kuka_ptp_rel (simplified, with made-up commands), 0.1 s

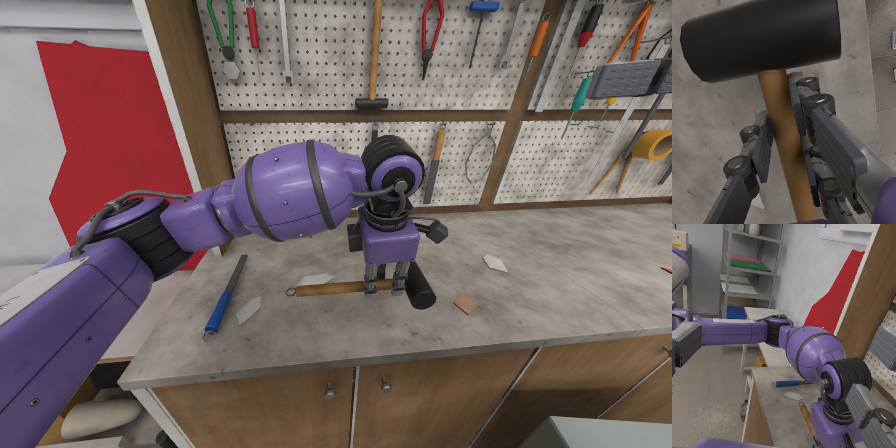R joints 46 71 61 131 -45 73 11, 289 -189 455, 34 94 -7, 94 -34 -1, 128. L joints 109 33 -59 103 -99 99 -1, 508 -134 97, 18 -10 -98, -98 3 -19, 21. Torso joints 458. Camera 180 -9 416, 87 -9 -48, -10 -99 0

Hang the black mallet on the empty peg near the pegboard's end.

L: PTP_REL {A1 -0.32, A2 1.78, A3 0.65, A4 0.25, A5 0.42, A6 -0.39, A7 -3.98}
L: GRIP(0.2)
